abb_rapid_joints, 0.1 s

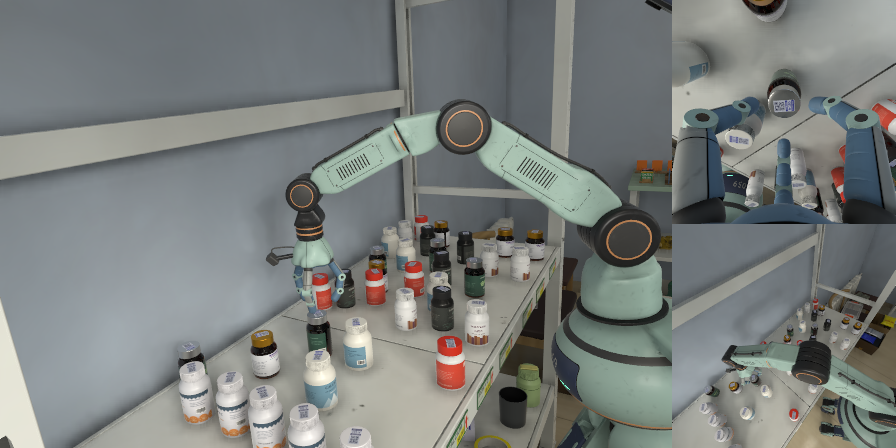R joints 3 40 69 0 65 96, 603 -32 140, -1 -1 -100, -15 -99 1, 64, tips 0 -40 146, 35 20 147, -35 20 146. Torso joints 291. Base. Camera 429 973 601, 11 -96 -27, -99 -9 -8
MoveAbsJ [2.9,39.9,68.9,0.0,64.7,95.6], vmax, fine, tool0;
g_MoveTo 64.2;
Set_thumb [0.0,-40.1,146.4];
Set_index [34.6,20.4,146.8];
Set_middle [-34.7,20.0,146.3];
Set_torso [290.8];
Set_base [0.0,0.0,0.0];

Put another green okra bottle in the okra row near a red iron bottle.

MoveAbsJ [2.9,40.1,69.2,0.1,64.2,95.6], vmax, fine, tool0;
g_MoveTo 65.0;
Set_thumb [0.0,-40.8,146.6];
Set_index [34.8,20.2,147.0];
Set_middle [-35.3,20.3,146.4];
